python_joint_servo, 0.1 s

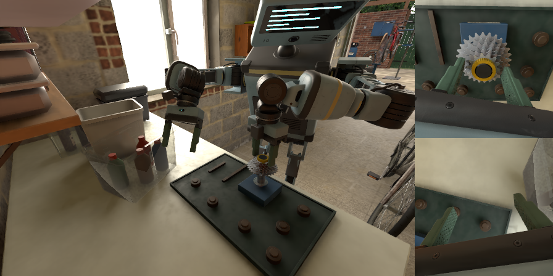R joints 122 36 -86 92 -111 74 50, 657 -169 190, 55 8 -83, 15 -99 0, 90. L joints 117 18 -80 85 -91 100 -142, 536 60 149, 1 0 -100, 49 87 0, 58. Torso joints 410. Base. Camera 1036 187 480, -74 -49 -46, -53 85 -5
right.servo_j([2.125, 0.627, -1.505, 1.602, -1.938, 1.294, 0.873])
right.gripper.move(0.090)
left.servo_j([2.035, 0.312, -1.389, 1.482, -1.590, 1.751, -2.487])
left.gripper.move(0.058)
torso.move(0.410)
base.move(0.000, 0.000, 0.000)

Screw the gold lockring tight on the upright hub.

left.servo_j([2.039, 0.310, -1.385, 1.480, -1.587, 1.756, -2.354])
